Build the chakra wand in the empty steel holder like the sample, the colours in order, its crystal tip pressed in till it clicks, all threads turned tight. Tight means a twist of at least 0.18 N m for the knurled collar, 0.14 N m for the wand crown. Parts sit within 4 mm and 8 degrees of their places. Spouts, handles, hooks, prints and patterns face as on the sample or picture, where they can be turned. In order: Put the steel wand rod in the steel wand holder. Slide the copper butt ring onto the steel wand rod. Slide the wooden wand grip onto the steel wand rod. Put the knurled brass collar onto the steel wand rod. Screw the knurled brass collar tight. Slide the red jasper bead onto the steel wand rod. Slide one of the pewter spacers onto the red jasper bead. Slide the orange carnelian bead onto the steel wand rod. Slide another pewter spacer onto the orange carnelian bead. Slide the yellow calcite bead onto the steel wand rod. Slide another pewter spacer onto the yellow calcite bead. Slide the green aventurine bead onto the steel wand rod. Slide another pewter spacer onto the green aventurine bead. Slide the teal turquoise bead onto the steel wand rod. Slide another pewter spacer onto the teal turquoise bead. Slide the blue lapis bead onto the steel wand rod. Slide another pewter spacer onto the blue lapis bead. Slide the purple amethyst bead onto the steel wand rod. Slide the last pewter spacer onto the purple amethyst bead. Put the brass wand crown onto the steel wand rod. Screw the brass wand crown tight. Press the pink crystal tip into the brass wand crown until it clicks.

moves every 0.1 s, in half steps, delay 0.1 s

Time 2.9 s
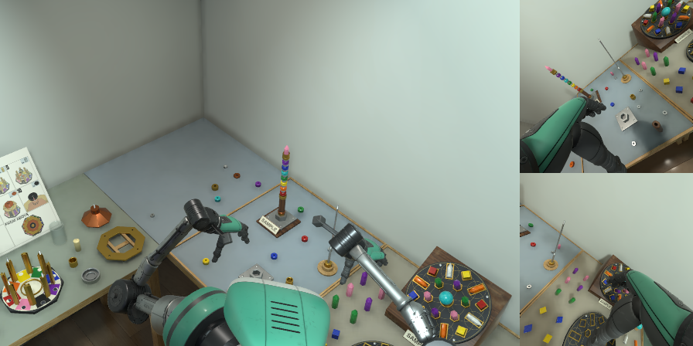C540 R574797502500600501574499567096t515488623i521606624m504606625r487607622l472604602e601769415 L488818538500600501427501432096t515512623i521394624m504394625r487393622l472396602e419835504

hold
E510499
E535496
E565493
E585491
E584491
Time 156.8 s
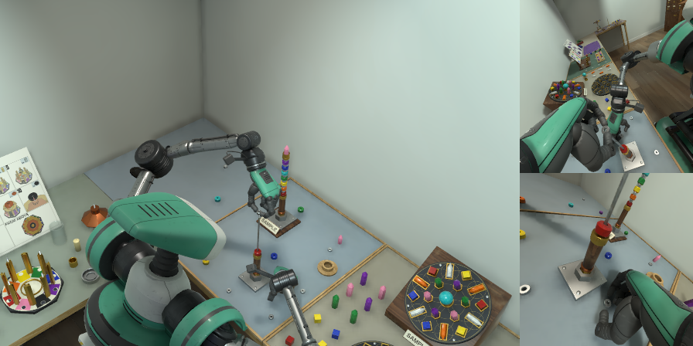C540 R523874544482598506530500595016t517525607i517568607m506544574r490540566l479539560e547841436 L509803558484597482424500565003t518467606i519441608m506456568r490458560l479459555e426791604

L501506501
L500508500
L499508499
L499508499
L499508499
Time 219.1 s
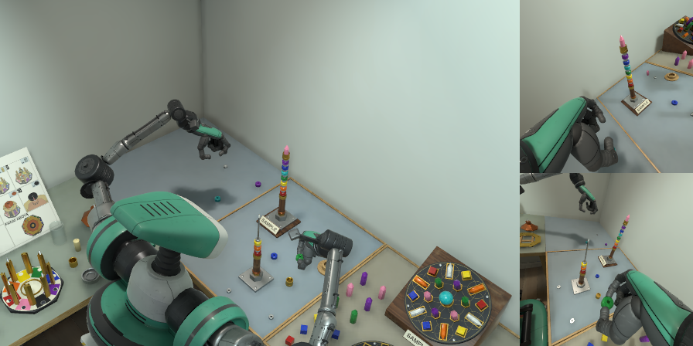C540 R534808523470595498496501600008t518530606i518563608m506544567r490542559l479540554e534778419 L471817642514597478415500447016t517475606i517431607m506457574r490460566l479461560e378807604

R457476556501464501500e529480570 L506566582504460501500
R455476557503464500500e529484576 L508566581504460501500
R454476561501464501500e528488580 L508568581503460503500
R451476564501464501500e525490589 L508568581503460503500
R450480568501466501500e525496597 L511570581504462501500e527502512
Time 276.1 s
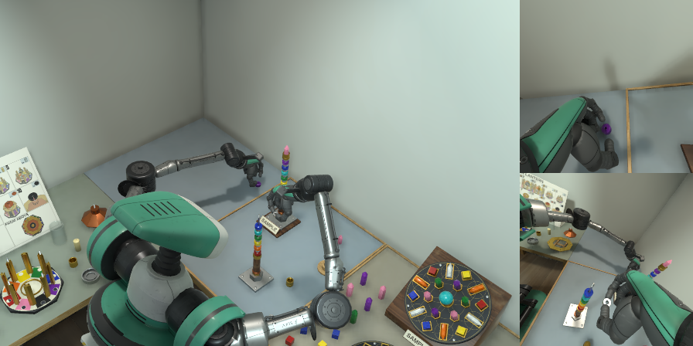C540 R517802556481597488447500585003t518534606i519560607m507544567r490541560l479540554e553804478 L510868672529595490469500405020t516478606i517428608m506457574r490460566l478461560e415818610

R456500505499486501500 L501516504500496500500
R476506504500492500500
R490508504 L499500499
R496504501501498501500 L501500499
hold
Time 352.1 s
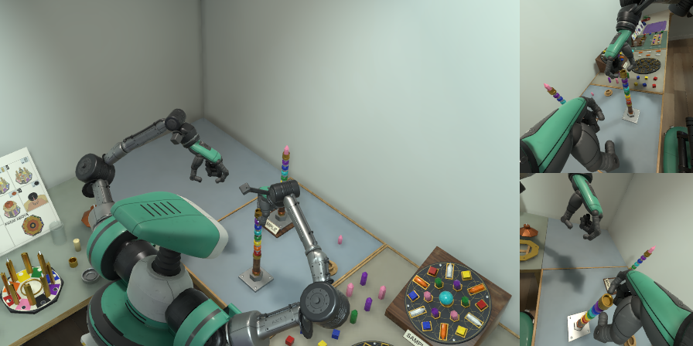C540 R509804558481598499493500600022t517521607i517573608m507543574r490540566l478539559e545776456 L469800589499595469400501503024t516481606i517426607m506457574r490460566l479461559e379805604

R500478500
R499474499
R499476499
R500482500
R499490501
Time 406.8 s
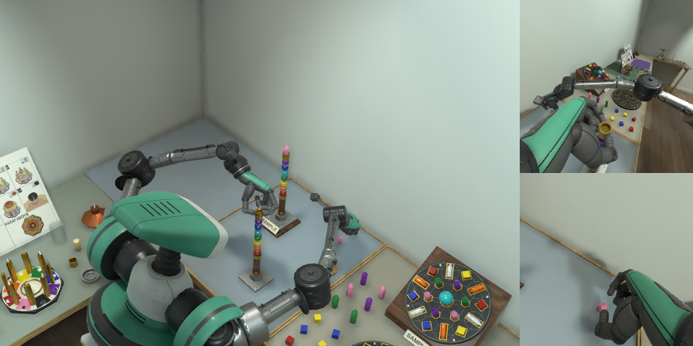C540 R581865601491599511574500568016t517525606i517569607m506544574r490540566l478539559e545810497 L509804558498571430400501503011t518472607i517436608m506457574r490460566l479461560e410806610

Lt500496498i501506497m500500499r500500499l500500499
Lt501489495i503511493m500500497r500500497l500500497
Lt501484492i503516490l501500497
L500500500499502501500i503515491m500500497r500500497
L500500500500512500500t502483492i503517491m500500497r500500497l501499498
L500500500500522500500m500500497l500500498
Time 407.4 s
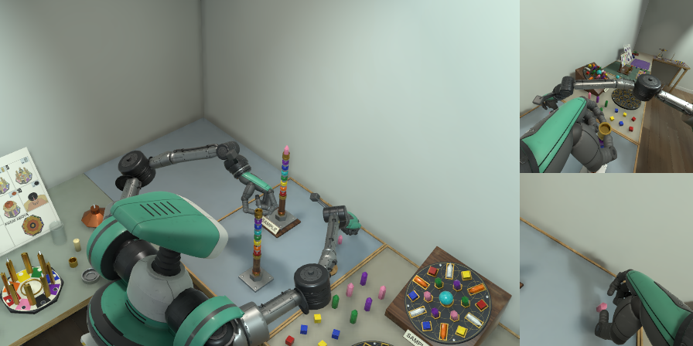C540 R581865601491599511574500568016t517525606i517569607m506544574r490540566l478539559e545810497 L508804558496571430400501507008t518470606i520437607m506456570r490460562l479460556e411807610

L500498500500528500500m500500497r500500497l500500498
L500498500500530500500m500500497r500500497l500500498
L501498499500530500500t501484493i497516491m500500497l500499498e540500494
L501498499499530499500t502484493m500500497r500499497l500499498
L501498499499530499500
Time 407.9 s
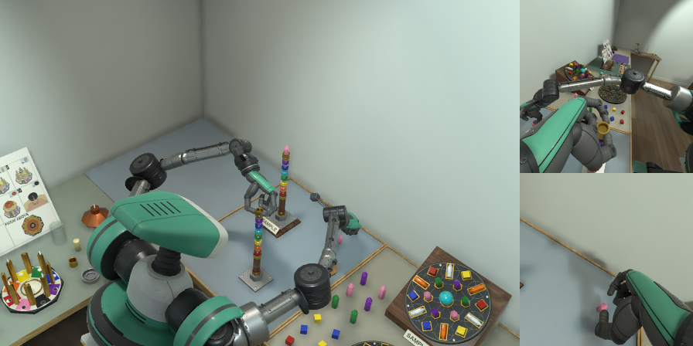C540 R581864601491599511574500568016t517525606i517569607m506544574r490540566l478539559e544810497 L508804558477571433405500532005t518468606i522439608m506456565r490460558l479459553e421808609

L500500500500530500500m500499498l500499498
L500500500501530499500
L501498499501528499500t502485492r499499499
L501498499500518500500
hold
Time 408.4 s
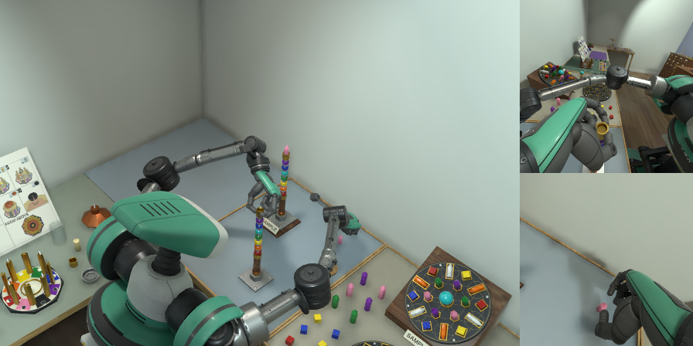C540 R581865601491599511574500568016t517525606i517569607m506544574r490540566l478539559e544810497 L508804558463571440415501553004t519467606i522441608m506455562r490459556l478459551e430809606

Lr500498499
hold
hold
Lt501489494i500513492m500500501
Lt500496498i499504498
Lt500501500i499499500m500500501r500501500
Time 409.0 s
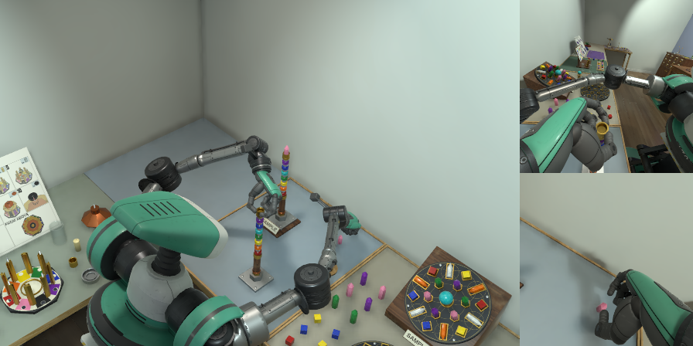C540 R581865601491599511574500568016t517525606i517569607m506544574r490540566l478539559e544810497 L508804558462570440416501554004t520467606i524442608m506455561r490457556l478458551e432809606

Lt500502500i496497500m500501500
Lt500502500i499498499
Lt500503500i500498499
Lt499506500i499494500m500500502r500500502l500501501
Lt497511500i497488499m500500505r500501504
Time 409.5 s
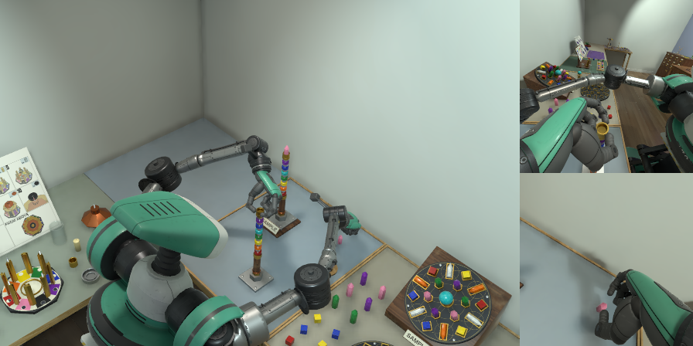C540 R581865601491599511574500568016t517525606i517569607m506544574r490540566l478539559e544810497 L508804558462571440416501554010t520471606i523437608m506455562r490458556l478459551e432809606

Lt497508501i496490500m500500508l501502505
Lt498504500i496494500m500500507r500501506l501501504
Li497499500m500500506
Lm500501505l500499503
Lr500500502l500500503
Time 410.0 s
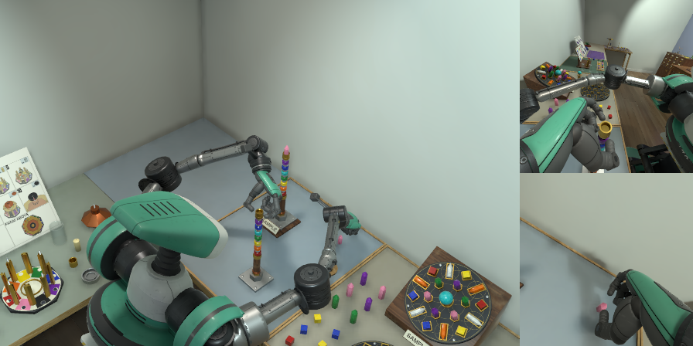C540 R581865601491599511574500568016t517525606i517569607m506544574r490540566l478539559e544810497 L508804558462571440416501554022t517479607i517427608m506456572r490459563l479460556e432809606

L500492500r500500502l500500502
L500484500r500500502l500500502
L499476499l500500501
L499472499e503480497
L500476500
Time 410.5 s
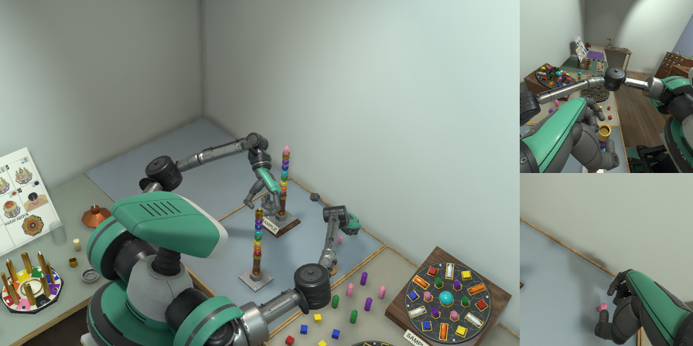C540 R581865601491599511574500568016t517525606i517569607m506544574r490540566l478539559e544810497 L508800558462571440416501554022t517479607i517427608m506457574r490459565l478460559e433806605

L500482500l501501501
hold
hold
hold
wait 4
L499524496t500498500i500501500
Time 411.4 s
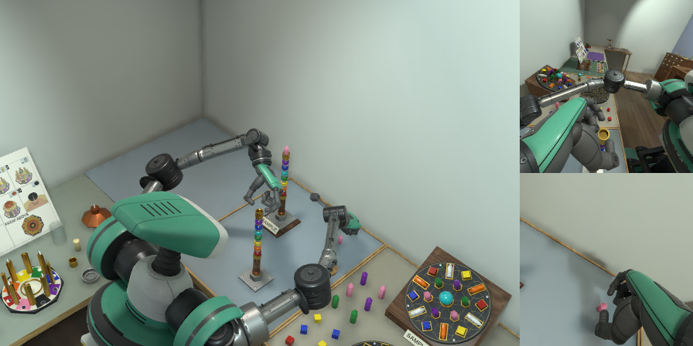C540 R581865601491599511574500568016t517525606i517569607m506544574r490540566l478539559e545810497 L508798558462571440416501554022t517479607i517427608m506457574r490459566l479461560e433805605

L499546496t500496499i500504499m500500499r500500499l500500499
L500538497t500499500i500501500m500500501r500501500
L500514500t500497499i500503499m500500499r500500499
Lt500501500i500501500m500500501r500500501
Lt500498499i500503499m500500499r500500499
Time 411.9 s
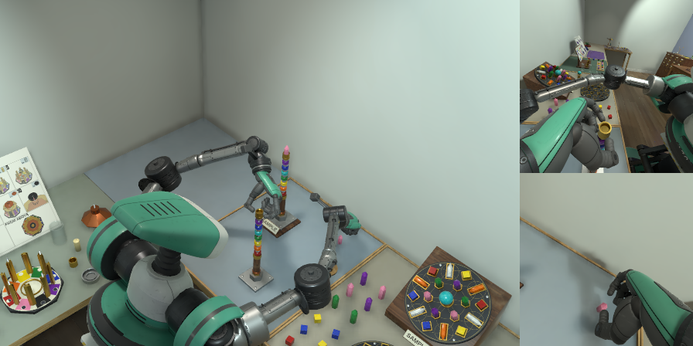C540 R581865601491599511574500568016t517525606i517569607m506544574r490540566l478539559e545810497 L508804557462571440416501554018t517476606i517430607m506457574r490460565l479461559e432809606

Lt500501501i500499501m500500501r500500501l500500501
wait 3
Lt500499500i500501500
L500498500t500495500i500505500
L500498503
Li500505500
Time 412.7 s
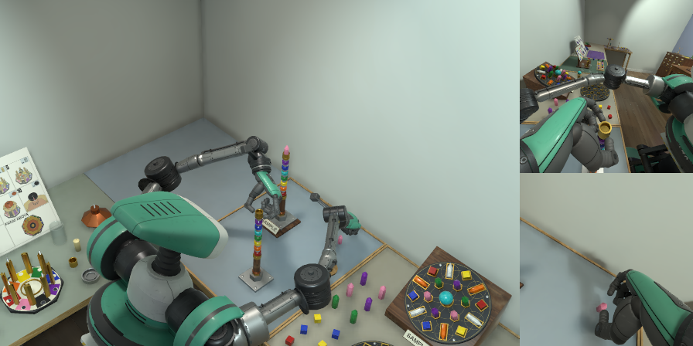C540 R581865601491599511574500568016t517525606i517569607m506544574r490540566l478539559e545810497 L508804557462571440416501554014t517474607i517432608m506457574r490460566l479461560e432808606

Li501505500
Lt501499500i501505500
L500500500t500500499i500503499
Lt500493496i501508495m500500497r500500498l500499498
Lt501486493i502513492r500500497l501500497
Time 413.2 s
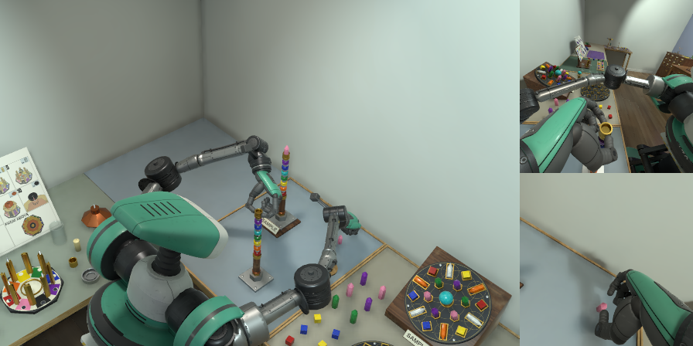C540 R581865601491599511574500568016t517525606i517569607m506544574r490540566l478539559e545810497 L508804558462571440416501554011t517473607i518437608m506457574r490460566l479461560e432808606

Lt502484493i503514492m500500497l501500497
L499498499500502500500t502482492i503517491m500500497r500500497l501499497
L500500500500514500500m500500497r500500497l501500497
L501498499500526500500m500500497l500500498
L503498497501532499500i496516491m500500497r500500497l500500498
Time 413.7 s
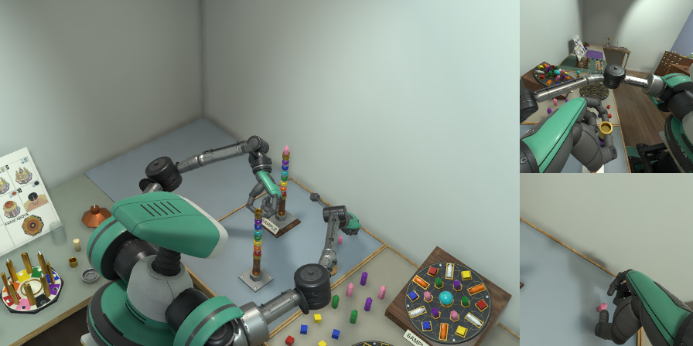C540 R581865601491599511574500568016t517525606i517569607m506544574r490540566l478539559e545810497 L508804558458571443420500559006t518469606i526440607m506456569r490460561l479460555e436808604

L503498497501534499500t502483492i495515491m500500497l500500498
L501498499499534499500e545488474
L499500499499534499500t503484492m500500497r500499498l500499498
L500502500500534500500
L501502499501532501500m500499498r499499498
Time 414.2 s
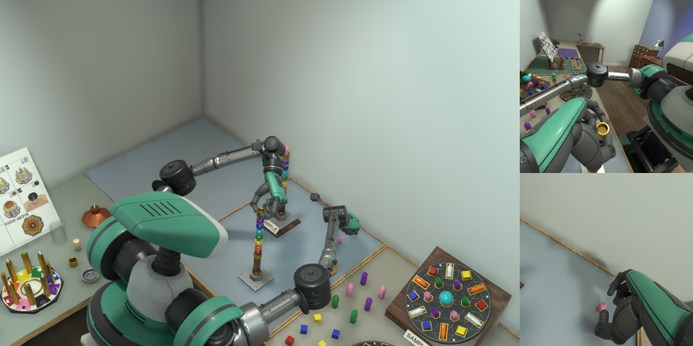C540 R581865601491599511574500568016t517525606i517569607m506544574r490540566l478539559e544810497 L507804558444571458441501581005t518468606i519439607m506456564r491459558l479460552e448806597

L501500499501520501500
L499500499501508499500r499499499l500499499
hold
hold
Lt501486493i502513493r500499499
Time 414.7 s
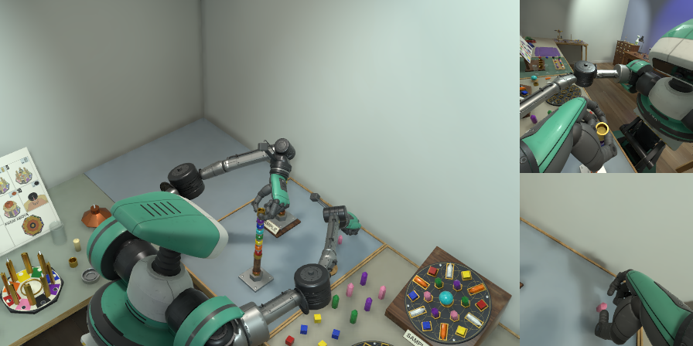C540 R581865601491599511574500568016t517525606i517569607m506544574r490540566l478539559e545810497 L507804558439571465451501587005t519468606i519441607m506455561r490458557l478458551e451805595

Lt501485491i502514492
Lt501484491r500499499
Lt500490495i499510494m500500501
Lt500497499i500503499
Lt500501500i501500500r500501500
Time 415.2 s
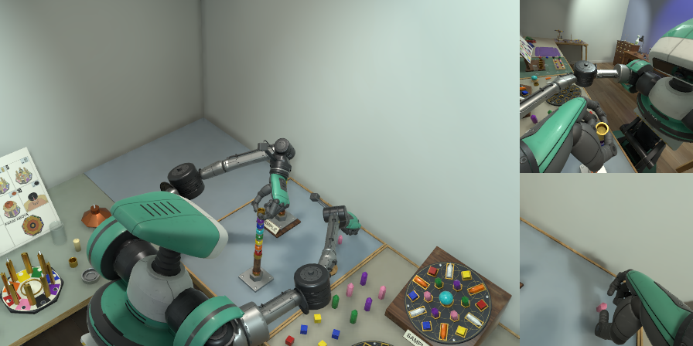C540 R581865601491599511574500568016t517525606i517569607m506544574r490540566l478539559e545810497 L507804558439571466451500587005t519468607i519441608m506454561r490457556l478458551e451805595

Lt500502500i501499499
Lt500502500i501499499
L500500500t500503500i501498499
Lt499506500i500493500m500500502r500500502l500501501
Lt498511500i499487500m500504505r500499504l500501504
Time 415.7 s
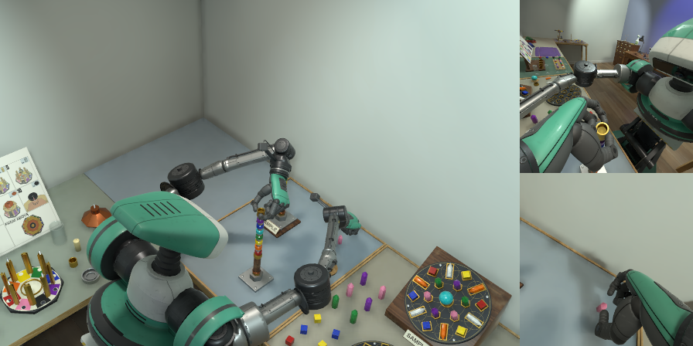C540 R581865601491599511574500568016t517525606i517569607m506544574r490540566l478539559e545810497 L507804558439571466451500587010t520471607i521438608m506455562r490458556l478458551e451805595

Lt497508500i497489500m500502509r500501505l500501503
Lt498503499i497495500m500501509r500501503l501501505
Li497500500r500503504l500500503
Lm500499504l500500503
L500498500r500501503l500500502
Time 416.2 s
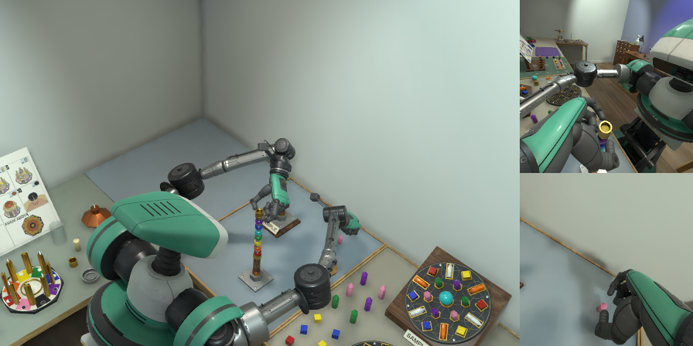C540 R581865601491599511574500568016t517525606i517569607m506544574r490540566l478539559e545810497 L507804558439571466451500587022t517479606i517427608m506457572r490460562l478460557e451805595

L500490500r500500502
L499482499
L499476499r500499501l501500501
L499474499r500499501
L500476500r500499501
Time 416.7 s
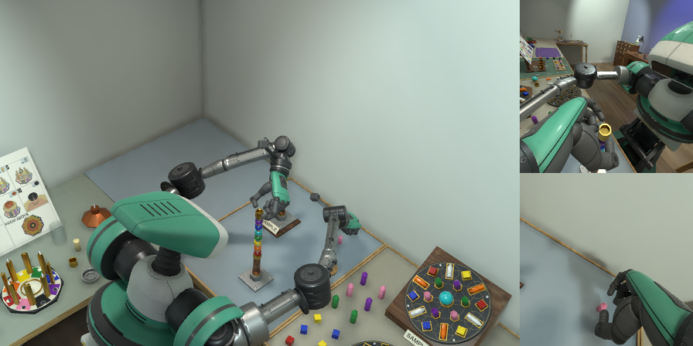C540 R581865601491599511574500568016t517525606i517569607m506544574r490540566l478539559e545810497 L507801558439571466451500587022t517479606i517428608m506456574r490460565l479460559e452803594

L500484500l500501501
L499492499
hold
L500498500
hold
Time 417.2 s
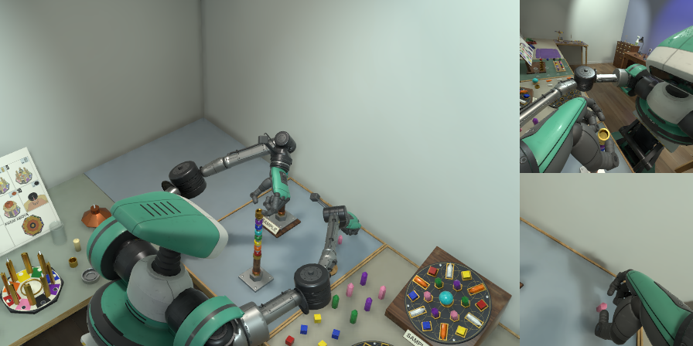C540 R581865601491599511574500568016t517525606i517569607m506544574r490540566l478539559e545810497 L507798558439571465451500587022t517479606i517428608m506456574r490460566l479461560e453802593

hold
L499502499500498500500i500501500
L499512499500488500500t500498500i500502499
L499524499500476500500t500496499i500504498m500500497r500500498l500500498
L496530499500470500500t500499500i500501500m500501500r500500501l501500500e451520539
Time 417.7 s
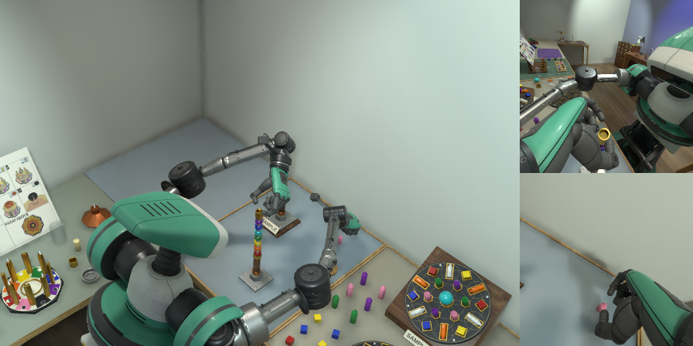C540 R581865601491599511574500568016t517525606i517569607m506544574r490540566l478539559e545810497 L507800558441571462446500584020t517478606i517429607m506456574r490460566l478461560e449804596

L496528499500470500500t500498500i500503500m500500499r500500499l500500499e448518536
L497516497500480500500t500500501i500499501m500500502r500500501l500500501
hold
Lt500501500
L500500500
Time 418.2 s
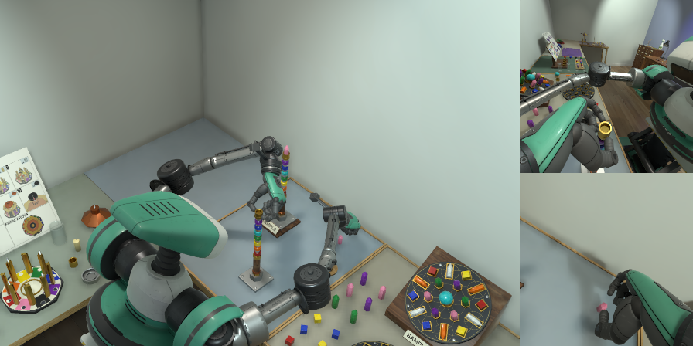C540 R581865601491599511574500568016t517525606i517569607m506544574r490540566l478539559e544810497 L507804557448571453433500574018t517476607i517430607m506456574r490460566l478461559e442807601

hold
hold
L501498501t500498500i500502500
L503498503t501495500i501505500
hold
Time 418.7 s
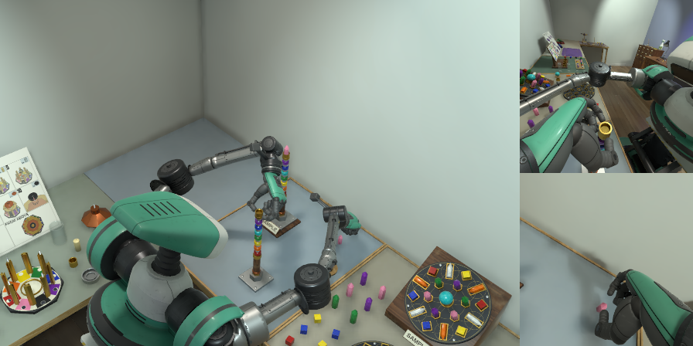C540 R581865601491599511574500568016t517525606i517569607m506544574r490540566l478539559e544810497 L508804558448571453433500574017t517476606i517431607m506456574r490460566l478461560e442807601

Li500505500
Lt500498500i500505500
hold
Lt500499499i501503499m500500499
Lt501492496i502508495m500500497r500500498l501500498
Lt502485493i503514492r500500497
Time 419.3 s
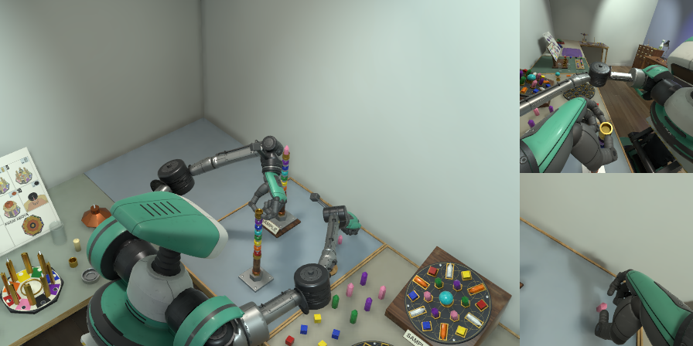C540 R581865601491599511574500568016t517525606i517569607m506544574r490540566l478539559e544810497 L508804558448571453433500574011t517472606i518437608m506456574r490460566l478461560e443807601

L499500501500502500500t501485493i502514492m500500497l501499497
L500500500500512500500t502483492i503517491m500500497r500500497
L500500497500524500500m500500497r500500497l501500498
L500500497500530500500m500500497l500500498
L501500499500530500500t501483491m500500497r500500497l500500498
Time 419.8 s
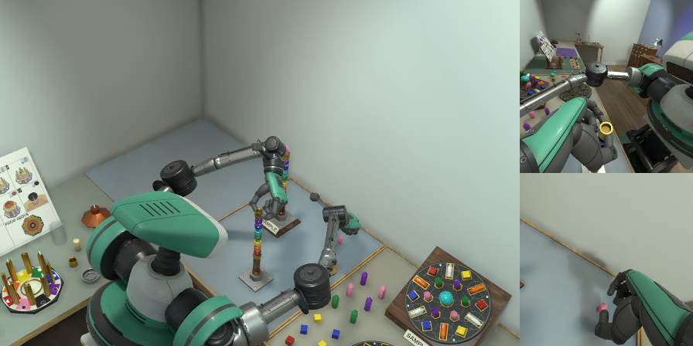C540 R581865601491599511574500568016t517525606i517569607m506544574r490540566l478539559e544810497 L508804558443571459442501581009t519471607i518437607m506456569r490460561l479460556e448806597

L499500499500530500500e536482471
L499502496501532501500m500500497r500499497l500499498e524452470
L499502496501530501500e514416466
L499500499501518501500e500420472
L499500501501508499500t497482490i503516493m500499498r499499498l500499498
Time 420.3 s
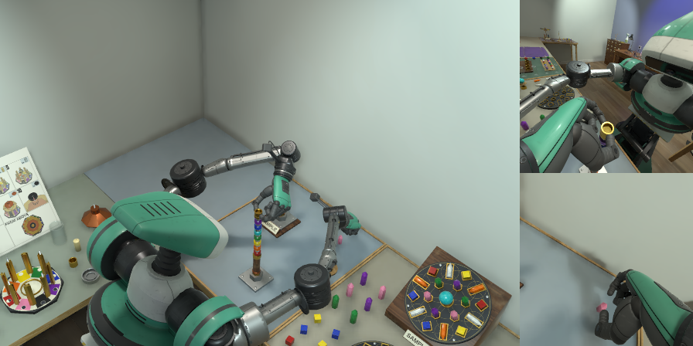C540 R581865601491599511574500568016t517525606i517569607m506544574r490540566l478539559e545810497 L507804558434571474463500593009t521471607i518438606m506456565r490459558l479459553e454797591

R499500501500498500500 Le499482493
hold
Lr500498499
hold
hold
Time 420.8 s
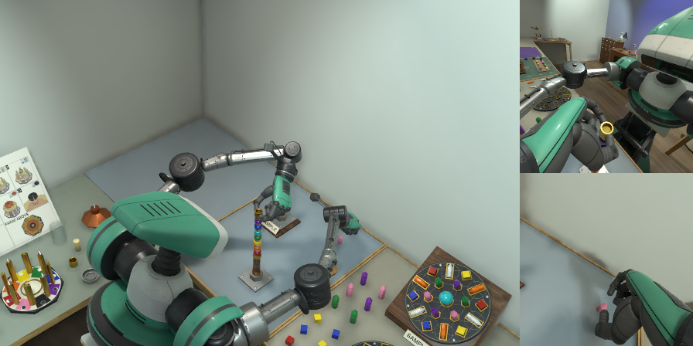C540 R581865601490599511573500568016t517525606i517569607m506544574r490540566l478539559e544810497 L507804558434571476466500594009t520471607i518437607m506455563r490458556l478458551e453790588

hold
Lt499488495i502511495
Lt499497499i500503499
Lt500501500i500499500
Lt500502500
Lt500503500i500498500
Lt500503500i500498500
Lt499506501i499493500m500501503r500501502l500501501
Lt498503499i499494500m500500506r500504504l501503503
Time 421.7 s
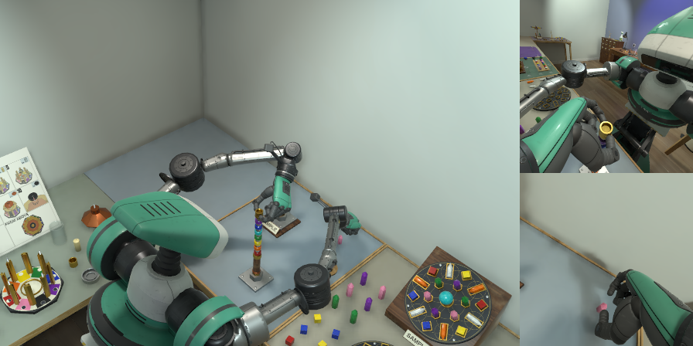C540 R581865601490599511573500568016t517525606i517569607m506544574r490540566l478539559e544810497 L507804558434571476466500594016t520475608i518433608m506455564r490457556l478459551e453790588

Li499496500m500500506r500501505l501502505
Lt498500499i499499500m500500506r500501503l500501503
Lm500501505r500499505l500500502
Lt499500500m500501504l500500502
hold
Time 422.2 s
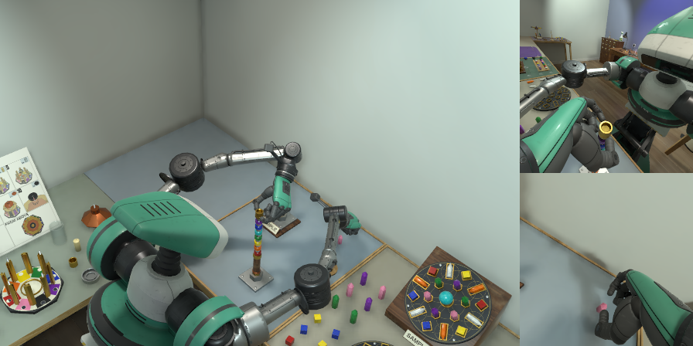C540 R581865601490599511573500568016t517525606i517569607m506544574r490540566l478539559e544810497 L507804558434571476466500594019t517477607i517429608m506457573r490459563l478461556e453790588

Lr500500502
Lm500500501l501500502
hold
Lr500501501
L499500499500498500500l500500501
L499498499500488500500e485506516
L497498500500474500500e466518534
L497500500499454501500e441530554
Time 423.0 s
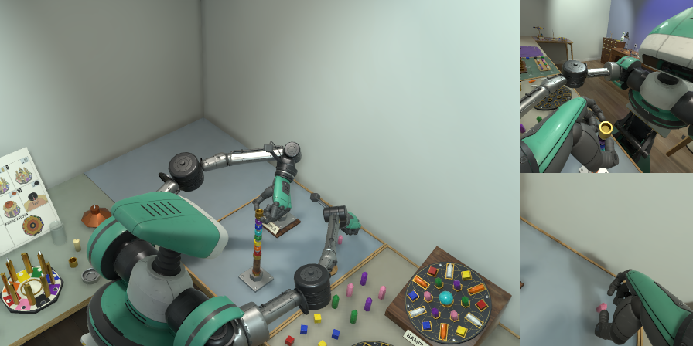C540 R581865601490599511573500568016t517525606i517569607m506544574r490540566l478539559e545810497 L507804558435571473461500592019t517477607i517429608m506457574r490460566l479461559e450792592

L494498500499444501500e427534560
R499500499 L494498500500452500500e437534547
L497498500500468500500
hold
L501500499500496500500
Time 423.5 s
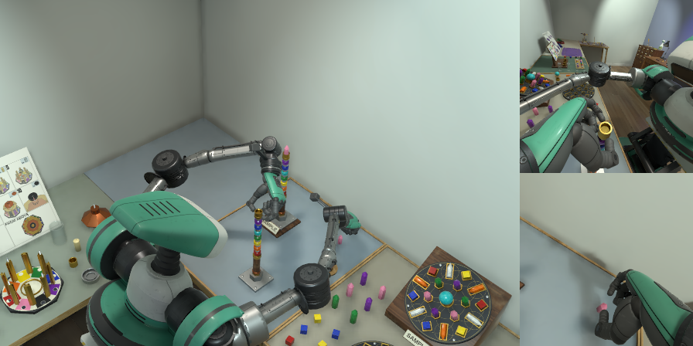C540 R581865601491599511573500568016t517525606i517569607m506544574r490540566l478539559e544810497 L507804558449571451431500573019t517477607i517429608m506457574r490460566l479461559e438798601

hold
hold
L499498499
hold
Lt500496500i500504500e501510501
L499498501t500495500i500505500
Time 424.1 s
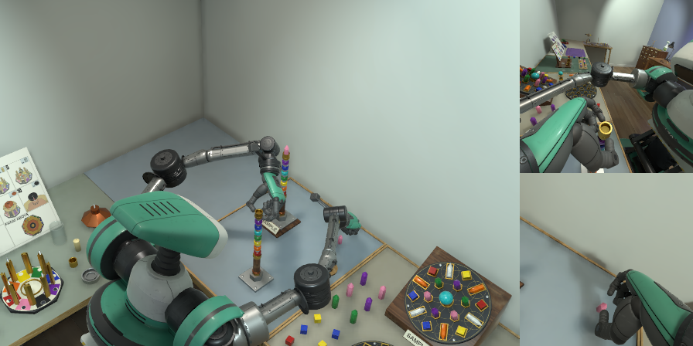C540 R581865601490599511573500568016t517525606i517569607m506544574r490540566l478539559e544810497 L507804557450571451430500571019t517477607i517430608m506457574r490460566l479461559e437799602

L500500503
Lt500497500i500505500e503510500
Li500505500
Lt500498500e506516500
Lt500498498i500503498
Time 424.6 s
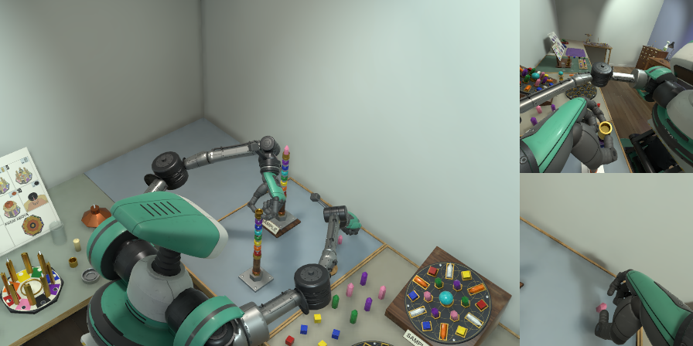C540 R581865601491599511573500568016t517525606i517569607m506544574r490540566l478539559e544810497 L507804558450571451430500572011t517472607i518436608m506457574r490460566l479461559e439801602

Lt501491496i502509495m500500497r500500497l500500498e506514500
Lt502485492i503515491l501500497
Lt502485493m500500497r500500497
L500500500500504500500t502483492i504517491m500500497r500500497l501499497
L499500499500514500500m500500497r500500497
